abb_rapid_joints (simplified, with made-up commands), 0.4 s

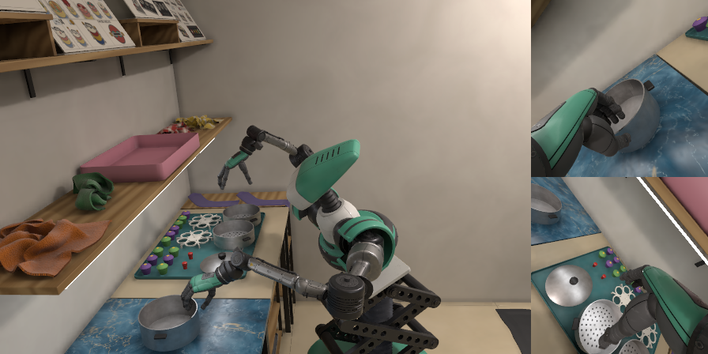R joints 59 117 12 118 117 -85 30, 418 -325 303, 1 0 -100, 100 0 1, 96, tips 15 -12 123, 21 106 124, 4 106 125, -13 107 122, -28 104 102. L joints 117 56 -88 110 55 -52 49, 673 133 88, 31 -10 -95, -90 29 -32, 26, tips 15 -26 124, 21 -67 125, 4 -67 125, -12 -68 121, -27 -71 109. Torso joints 64. Base. Camera 750 1364 885, -25 -92 -31, -96 29 -8
T_ROB_R: MoveAbsJ [58.6,116.6,11.6,117.6,117.5,-85.4,29.7], v10, fine, tool0;
T_ROB_R: g_MoveTo 96.0;
T_ROB_R: Set_thumb [14.9,-12.0,123.1];
T_ROB_R: Set_index [21.1,105.6,124.2];
T_ROB_R: Set_middle [3.9,106.3,125.3];
T_ROB_R: Set_ring [-12.6,106.7,121.6];
T_ROB_R: Set_little [-28.2,104.4,102.2];
T_ROB_L: MoveAbsJ [117.0,55.8,-87.5,110.1,54.9,-51.7,49.3], v10, fine, tool0;
T_ROB_L: g_MoveTo 25.6;
T_ROB_L: Set_thumb [15.2,-26.2,124.1];
T_ROB_L: Set_index [20.5,-67.0,125.3];
T_ROB_L: Set_middle [3.7,-66.6,125.3];
T_ROB_L: Set_ring [-12.4,-67.8,121.3];
T_ROB_L: Set_little [-27.2,-71.2,109.1];
Set_torso [64.3];
Set_base [0.0,0.0,0.0];

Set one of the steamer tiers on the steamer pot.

T_ROB_R: MoveAbsJ [58.6,116.6,11.7,117.5,117.5,-85.4,29.7], v10, fine, tool0;
T_ROB_L: MoveAbsJ [120.6,55.0,-84.6,108.6,61.1,-55.6,45.4], v150, fine, tool0;
T_ROB_L: g_MoveTo 26.1;
T_ROB_L: Set_thumb [15.5,-25.3,124.4];
T_ROB_L: Set_index [20.6,-67.7,125.3];
T_ROB_L: Set_middle [3.7,-66.9,125.3];
T_ROB_L: Set_ring [-12.4,-68.0,121.3];
T_ROB_L: Set_little [-26.9,-70.0,109.1];
